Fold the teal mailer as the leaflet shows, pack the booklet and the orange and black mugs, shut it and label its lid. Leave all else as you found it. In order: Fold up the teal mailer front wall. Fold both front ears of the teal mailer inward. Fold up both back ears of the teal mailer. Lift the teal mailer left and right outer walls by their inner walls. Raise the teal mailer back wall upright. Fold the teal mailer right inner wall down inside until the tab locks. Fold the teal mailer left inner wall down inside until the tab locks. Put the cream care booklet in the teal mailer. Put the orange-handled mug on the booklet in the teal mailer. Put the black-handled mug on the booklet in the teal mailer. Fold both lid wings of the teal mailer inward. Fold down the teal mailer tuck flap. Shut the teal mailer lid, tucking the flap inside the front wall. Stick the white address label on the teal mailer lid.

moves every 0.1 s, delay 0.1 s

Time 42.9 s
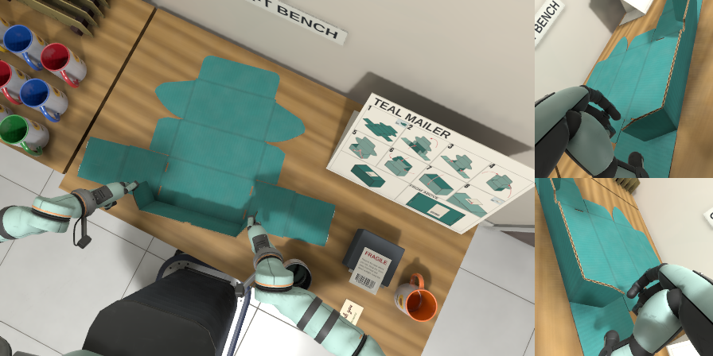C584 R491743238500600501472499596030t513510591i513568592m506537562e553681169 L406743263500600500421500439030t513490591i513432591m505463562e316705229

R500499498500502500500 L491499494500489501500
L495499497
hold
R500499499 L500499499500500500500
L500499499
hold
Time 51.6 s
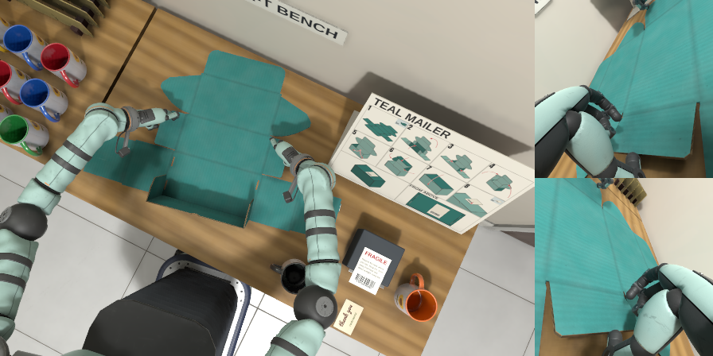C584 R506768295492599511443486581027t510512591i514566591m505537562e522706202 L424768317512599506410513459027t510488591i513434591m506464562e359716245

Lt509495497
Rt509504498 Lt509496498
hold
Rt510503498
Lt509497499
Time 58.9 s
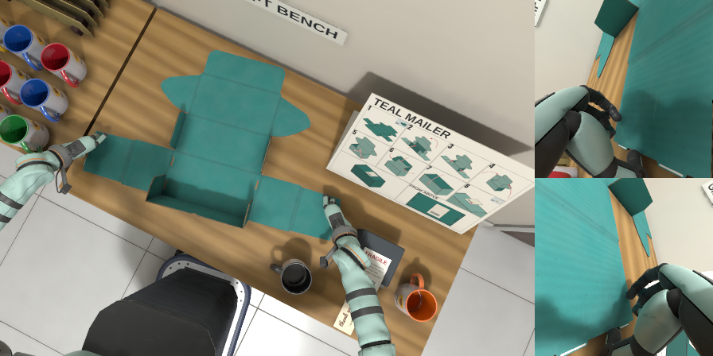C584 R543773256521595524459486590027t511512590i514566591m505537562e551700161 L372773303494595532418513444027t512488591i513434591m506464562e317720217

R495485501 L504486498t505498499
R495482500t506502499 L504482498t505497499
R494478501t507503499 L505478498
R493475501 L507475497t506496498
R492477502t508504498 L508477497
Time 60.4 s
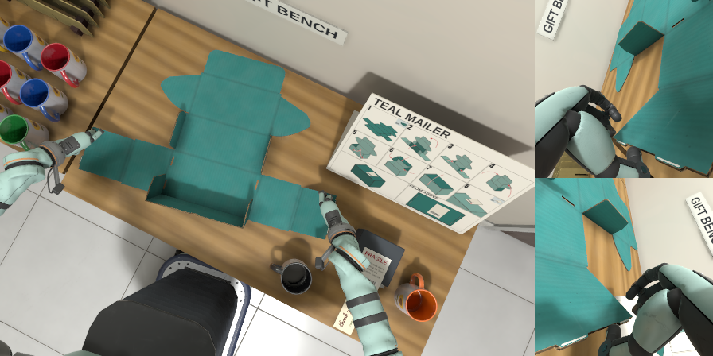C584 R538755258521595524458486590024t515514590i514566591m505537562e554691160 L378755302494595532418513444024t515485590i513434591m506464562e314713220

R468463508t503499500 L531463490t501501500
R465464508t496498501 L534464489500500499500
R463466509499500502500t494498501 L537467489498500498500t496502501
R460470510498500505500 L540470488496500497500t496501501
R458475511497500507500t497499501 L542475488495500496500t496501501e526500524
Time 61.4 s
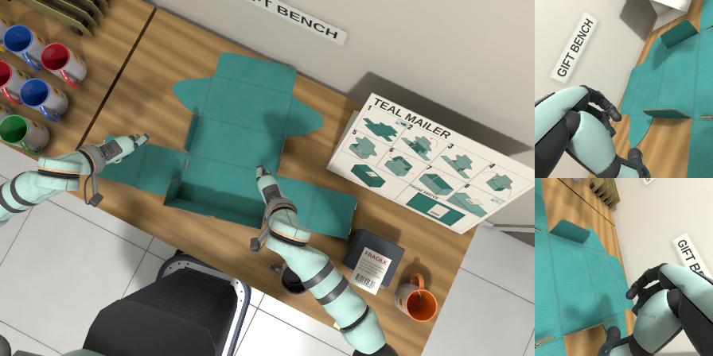C584 R498727269508598518460486591026t513513590i514566591m505537562e547687182 L417727291503598520420514442026t514487591i513434591m506464562e335710241

R461498510498499507500 L538498489494501495500
R471500507498500506500 L529500491496500496500
R484500503 L515500494498500498500
hold
hold
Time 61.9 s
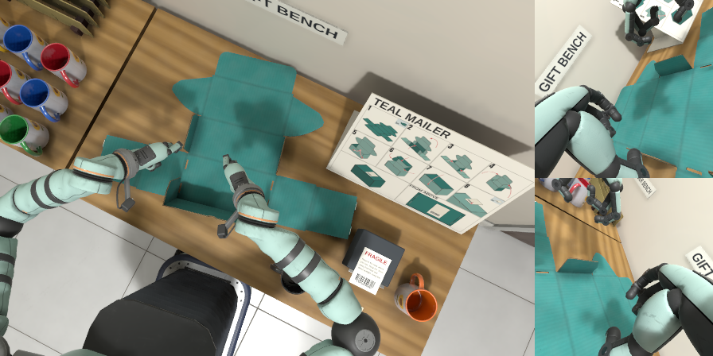C584 R477726274495599512462486591026t513513590i514566591m505537562e539690193 L438726285510599508420513441025t513487590i513434591m506464562e349711246

hold
hold
hold
L499499500
R501499499 L499499501
hold
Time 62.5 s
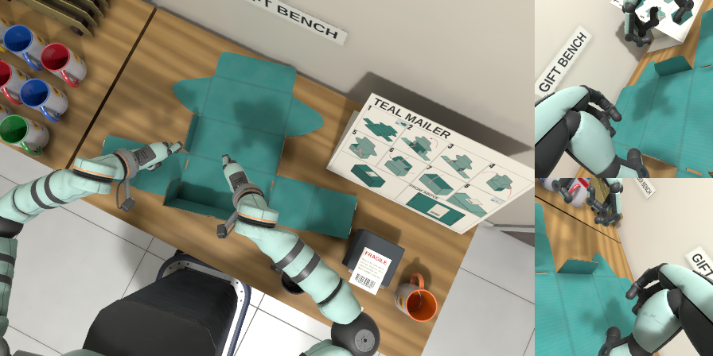C584 R477726274495599513462486591026t513513590i514566591m505537562e539690193 L438726285511599509420514441025t513487590i513434591m506464562e348711246

L500498499
hold
Li500499500
R503492496t500495502i499506503 L495492499t500506502i500494503
R509482492t500489508i499512509 L488482498t499511508i499488509
R514472489500497500500t500486512i499517513 L483472497500503500500t500514512i500484513
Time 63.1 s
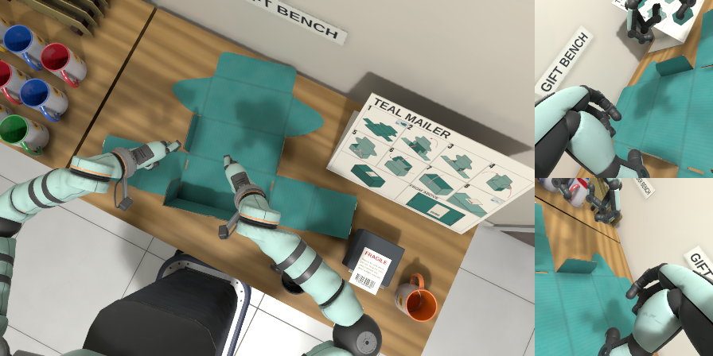C584 R479724274495599513462486591029t513511591i513569593m505537562e540690192 L436724285511599509420514441029t513489592i513431593m506464562e348711246

R516465488500491500500t499482511i500516509 L480465497500508500500t499518511i500484510e486482503
R513468490500489500500t502486506i501511504 L483467498500511500500t502514506i500489504
R508476494500489500500t501492502i501505500 L489476499499511500500t501508501i500495500
R504486497500492500500t500496500 L495486500499508500500t500503499
L498494500500504500500
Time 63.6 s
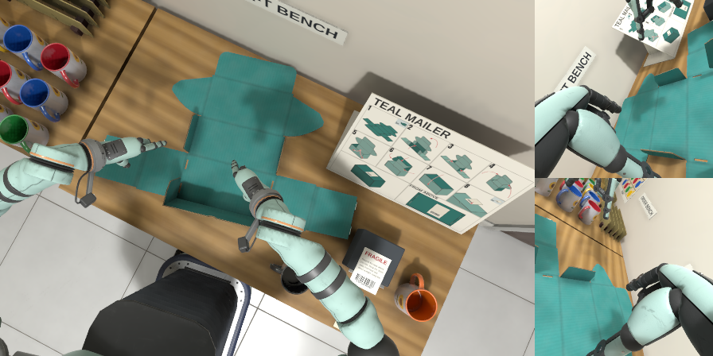C584 R485710269493599512448486584060t514491604i513589604m505537562e545680187 L428710285512599507412514454059t514509604i512412604m506464562e341702247

hold
hold
hold
hold
L500499499
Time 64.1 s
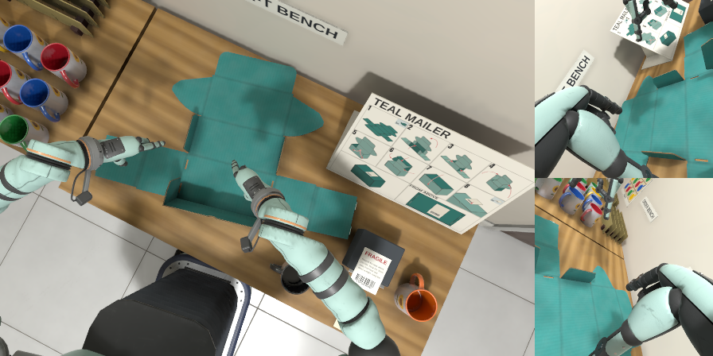C584 R486709269493599512447486583061t513489603i513589604m505537562e545680187 L428709285512599506411514456060t513510603i512413604m506464562e341701248

hold
hold
L500499498
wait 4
Li501498499m500500502
Li502498499m499498513
Li504498499m498486531
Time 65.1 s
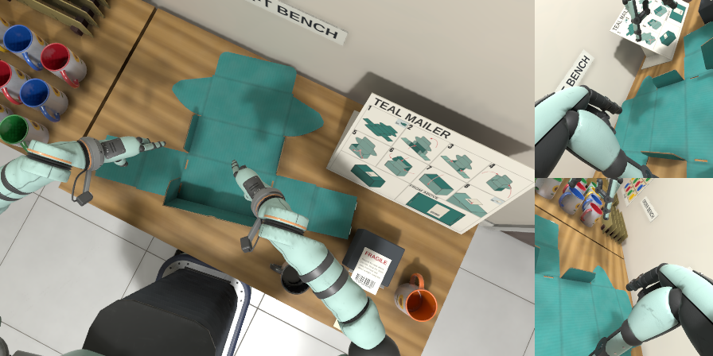C584 R486709269492599512447486583061t513489603i513589604m505537562e545680187 L428710285512599506411514456059t513510603i513413605m506464563e341701248

Li504497499m498459540
Lm499450530
Li502497499m500463513
Lm500480501
Lm500491500
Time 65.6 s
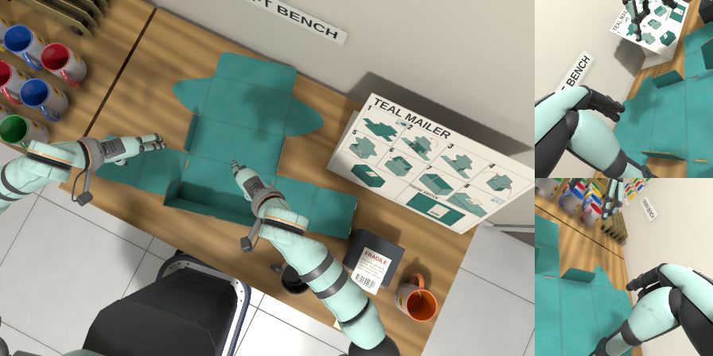C584 R486709269492599512447486583061t513489603i513589604m505537562e545680187 L428710285512599506411514456081t513510603i517414605m504417605e341701248

hold
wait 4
Rm500500502
Ri502500500m499502516
Ri504500500m498518534
Ri504500500m499540539
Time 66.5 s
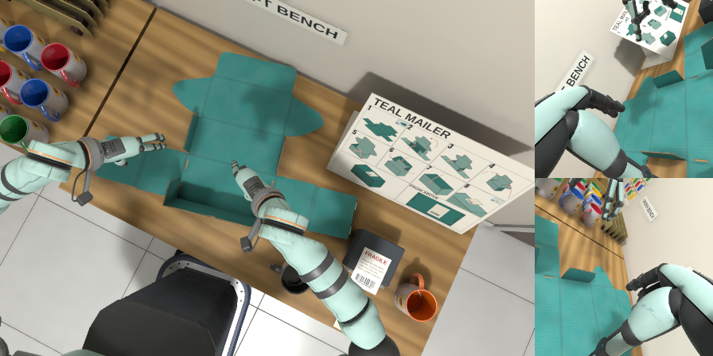C584 R486709269492599512447486583061t513489603i513589604m505536566e545680187 L428710285512599506411514456081t513510603i518413605m503410605e341701248

Ri503501500m499550527
Rm500535510
Rm500521501
hold
hold
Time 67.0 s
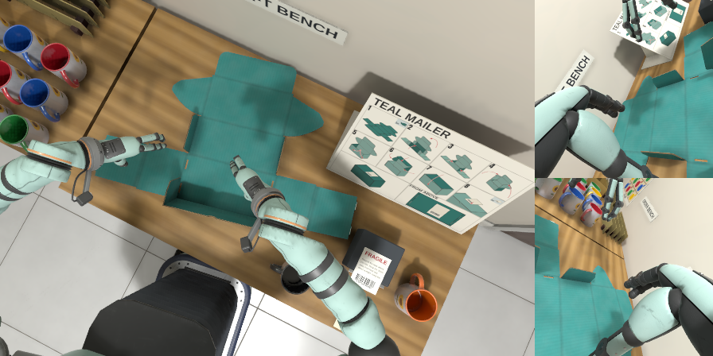C584 R486709269492599512447486583081t513489603i518590604m504585605e545680187 L428710285512599506411514456081t513510603i518413605m503410605e341701248

hold
Rt501500500
Rt500499500
hold
Rt499500500
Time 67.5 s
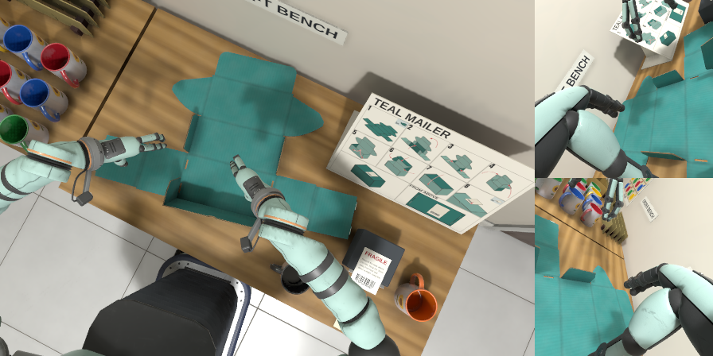C584 R486709269492599512447486583081t513489603i518590604m503589605e545680187 L428710285512599506411514456081t513510603i518413605m503410605e341701248

hold
hold
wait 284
R504505504501496498500t500509501i500496501m500496500 L503505504502503501500t500491502i500504501m500504500
R508513509502491496500t500514501i500491501m500490500 L506513510504507502500t500485502i500509501m500509500
R511521515503488495500t500516501i500486501m500488500 L508520515505511503500t500484501i500511500m500512500
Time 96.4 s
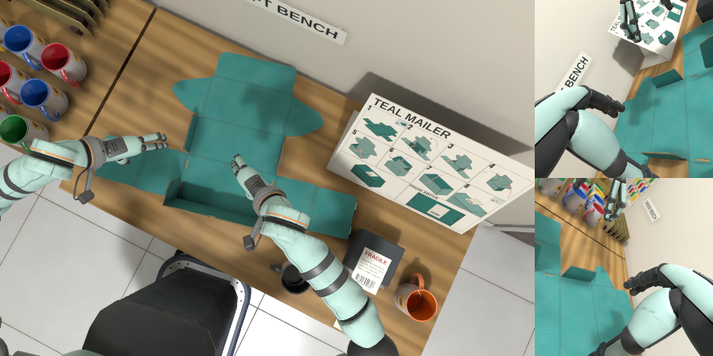C584 R487711271494599513443486581081t513493604i518587605m503588605e545681187 L429711286511599508410514459081t513507604i518416606m503412605e342702248

R513525518504486494500t500513500i500487500m500488500 L510524517507513503500t500488500m500512500
R514526519505485493500t500513500i500488500m500488500 L510526518508514503500t500490500m500512500
R514526519505485493500t500507500i500488500m500488500 L510526518508514504500i500505499m500512500
R514525518505485493500t500507500i500495500m500489500 L510526518507514504500t500492500i500510500m500511500
R515526518505485493500i500495500m500495500 L510525518507514504500t500494499i500503500m500500499
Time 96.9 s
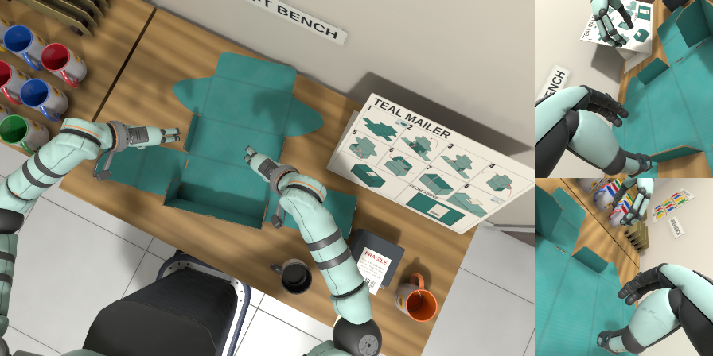C584 R495726281501598519422489561044t513512604i517568605m504569605e540690192 L434726297508598517402511485048t513489605i517427605m503431605e350708248

R515526519505485493500t500501500i500499500m500501500 L510526518508514504500t501481496i500509499m500502499
R515526519505485492500t501508499i500493499m500499499 L510526519508513503500t500499500i500503500m500503500
R514526519505485492500t500501500i500498500m500498500 L510525519508513503500t500497500i500505500m500503500
R513524519505485493500t500507499i500495499m500496499 L510524518508514504500t501488497i500512498m500509499
R512520516504487494500t499497500i500501500m500498500 L508521514507512503500t500505501i500501500m500501500
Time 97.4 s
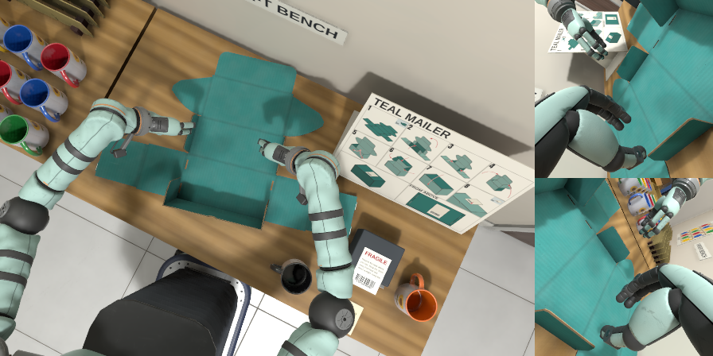C584 R502740292506596527408495538034t513518604i517562605m504565605e529698201 L440740307508596527401505509033t513480604i517435605m504435605e363711249

R509515511503490495500 L506515510505509502500
R504507505503495496500t500496501m500500501 L503507505t499511502
L501500501502501501500
R499497497500500499500
L499498498
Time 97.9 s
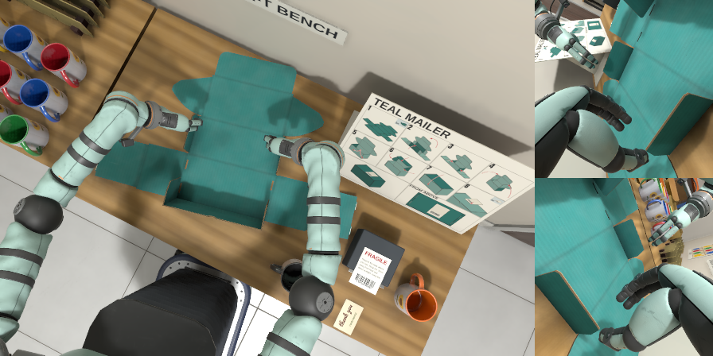C584 R507747298508594533403500523036t513515605i517563605m504564605e519698208 L443747313508594533403500524035t513484605i517437605m503436605e372710249

hold
hold
R500498499
R500504500t500506500i500496501m500495500 L500503500t500494500i500505500m500505500
R501514502 L500513502
